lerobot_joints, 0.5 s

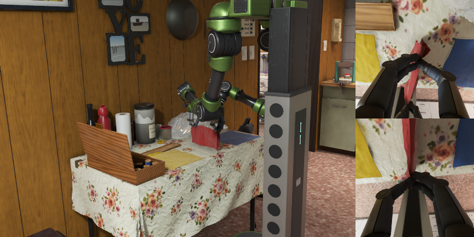R joints -12 -17 131 38 -97 119, 338 -100 127, 0 0 -100, -11 -99 0, 0, tips 0 -9 144, 12 3 146, -12 3 146. L joints -31 23 84 36 -88 120, 518 -120 126, 0 0 -100, -11 -99 0, 0, tips 0 12 144, 12 0 145, -12 -1 145. Torso joints 634. Base. Camera -782 1545 647, 64 -74 -22, -76 -65 -3
{"right_j1.pos": -11.7, "right_j2.pos": -17.2, "right_j3.pos": 131.3, "right_j4.pos": 38.0, "right_j5.pos": -97.4, "right_j6.pos": 118.9, "right_grip.pos": 0, "right_thumb_x.pos": 0.0, "right_thumb_y.pos": -9.1, "right_thumb_z.pos": 144.5, "right_index_x.pos": 11.5, "right_index_y.pos": 3.0, "right_index_z.pos": 146.3, "right_middle_x.pos": -11.5, "right_middle_y.pos": 2.9, "right_middle_z.pos": 145.7, "left_j1.pos": -31.3, "left_j2.pos": 23.1, "left_j3.pos": 84.3, "left_j4.pos": 35.5, "left_j5.pos": -88.1, "left_j6.pos": 119.9, "left_grip.pos": 0, "left_thumb_x.pos": 0.0, "left_thumb_y.pos": 11.7, "left_thumb_z.pos": 143.6, "left_index_x.pos": 11.5, "left_index_y.pos": 0.3, "left_index_z.pos": 145.0, "left_middle_x.pos": -11.5, "left_middle_y.pos": -0.9, "left_middle_z.pos": 145.1, "t1.pos": 633.8, "forward.pos": 0.0, "left.pos": 0.0, "turn_left.pos": 0.0}

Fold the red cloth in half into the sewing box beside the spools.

{"right_j1.pos": -11.6, "right_j2.pos": -16.2, "right_j3.pos": 133.4, "right_j4.pos": 38.3, "right_j5.pos": -99.9, "right_j6.pos": 120.8, "right_grip.pos": 0, "right_thumb_x.pos": 0.0, "right_thumb_y.pos": 11.9, "right_thumb_z.pos": 132.8, "right_index_x.pos": 11.5, "right_index_y.pos": -14.7, "right_index_z.pos": 136.9, "right_middle_x.pos": -11.5, "right_middle_y.pos": -12.1, "right_middle_z.pos": 137.0, "left_j1.pos": -31.4, "left_j2.pos": 23.7, "left_j3.pos": 86.1, "left_j4.pos": 35.5, "left_j5.pos": -90.2, "left_j6.pos": 121.5, "left_grip.pos": 0, "left_thumb_x.pos": 0.0, "left_thumb_y.pos": -5.9, "left_thumb_z.pos": 135.4, "left_index_x.pos": 11.5, "left_index_y.pos": 14.0, "left_index_z.pos": 137.7, "left_middle_x.pos": -11.5, "left_middle_y.pos": 13.2, "left_middle_z.pos": 137.6, "t1.pos": 633.8, "forward.pos": 0.0, "left.pos": 0.0, "turn_left.pos": 0.0}
